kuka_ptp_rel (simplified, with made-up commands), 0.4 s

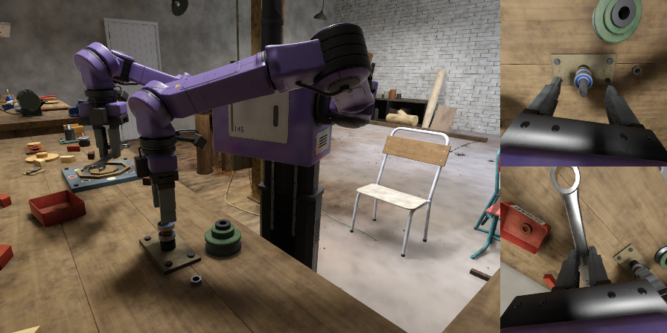R joints 129 59 63 116 -35 -108 51, 442 -234 181, 0 0 -100, -57 82 0, 19. L joints 113 13 67 90 -41 -88 63, 482 -9 103, 1 0 -100, 52 85 0, 72. Torso joints 753. Base. Camera 874 454 379, -80 -51 -30, -54 84 -1

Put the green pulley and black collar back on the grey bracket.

R: PTP_REL {A1 0.05, A2 -0.19, A3 0.03, A4 -0.09, A5 0.14, A6 -0.05, A7 0.09}
R: GRIP(1.4)
L: PTP_REL {A1 5.84, A2 10.62, A3 -0.25, A4 14.19, A5 0.82, A6 -0.44, A7 2.94}
